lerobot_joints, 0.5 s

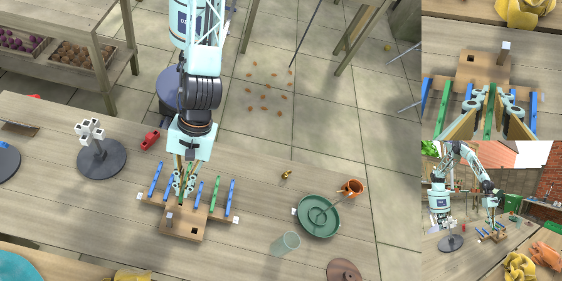R joints -13 57 76 -10 28 21, 1066 212 904, 34 0 -94, -1 -100 0, 11. Torso joints 159. Base. Camera 1386 271 1679, -56 -1 -83, -20 97 12
{"j1.pos": -13.0, "j2.pos": 56.8, "j3.pos": 75.8, "j4.pos": -9.8, "j5.pos": 28.3, "j6.pos": 21.5, "grip.pos": 6, "t1.pos": 159.2, "forward.pos": 0.0, "left.pos": 0.0, "turn_left.pos": 0.0}

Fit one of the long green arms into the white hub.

{"j1.pos": -13.1, "j2.pos": 56.1, "j3.pos": 75.3, "j4.pos": -9.4, "j5.pos": 29.7, "j6.pos": 21.1, "grip.pos": 0, "t1.pos": 159.1, "forward.pos": 0.1, "left.pos": 0.0, "turn_left.pos": 0.0}
